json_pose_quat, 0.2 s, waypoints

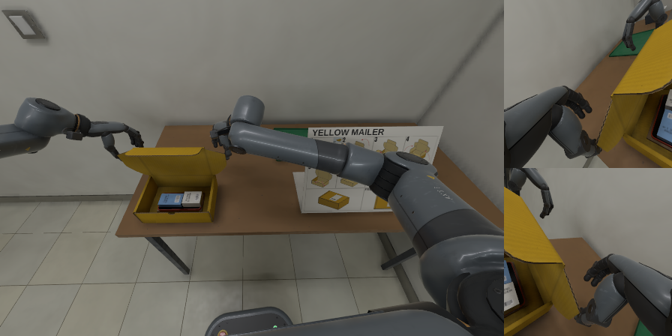R 618 34 925, -2 14 -99, 92 39 3, 53, tips 15 12 123, 27 81 125, 6 81 125, -16 81 121. L 652 346 924, -6 -14 -99, -81 59 -4, 52, tips 16 -12 124, 27 -81 124, 6 -81 125, -16 -81 121. Base. Head -7 49. Camera 128 -9 1377, 66 -8 -75, -12 -99 0
{"right": {"position": [0.618, 0.034, 0.925], "rotation": [0.048, -0.549, -0.833, -0.051], "gripper": 0.053, "thumb": [0.015, 0.012, 0.123], "index": [0.027, 0.081, 0.125], "middle": [0.006, 0.081, 0.125], "ring": [-0.016, 0.081, 0.121]}, "left": {"position": [0.652, 0.346, 0.924], "rotation": [0.057, 0.452, -0.889, 0.050], "gripper": 0.052, "thumb": [0.016, -0.012, 0.124], "index": [0.027, -0.081, 0.124], "middle": [0.006, -0.081, 0.125], "ring": [-0.016, -0.081, 0.121]}, "base": [0.000, 0.000, 0.000], "head": [-0.120, 0.849]}

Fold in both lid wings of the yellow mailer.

{"right": {"position": [0.601, 0.043, 0.923], "gripper": 0.052, "thumb": [0.016, 0.012, 0.123]}, "left": {"position": [0.633, 0.340, 0.922], "rotation": [0.058, 0.452, -0.889, 0.051], "thumb": [0.017, -0.012, 0.124]}}
